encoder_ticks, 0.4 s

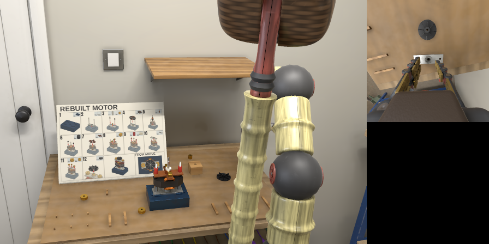R joints 27 10 23 86 1 61 -94, 548 -262 71, 0 1 -100, 92 -40 -1, 44. Torso joints 23. Base. Camera -439 520 766, 83 -40 -39, -42 -91 5
2357,2166,2309,3028,2057,2741,980,44,23,0,0,2048

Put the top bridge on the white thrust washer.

2357,2170,2310,3025,2050,2736,978,44,23,0,0,2048
